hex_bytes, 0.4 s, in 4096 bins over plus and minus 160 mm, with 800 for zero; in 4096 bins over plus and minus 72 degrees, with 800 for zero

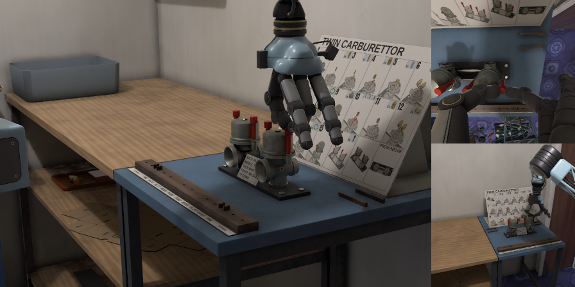R 131 302 1314, 0 100 1, 39 1 -92, 8, tips 0 -17 157, 30 114 166, 0 14 159, -30 114 166. Base. Camera 1232, -1 24 97, 100 3 0

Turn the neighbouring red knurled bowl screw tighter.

7EB8028048017FAC38FFF8008008008008237E580080080080080F7F1800800800
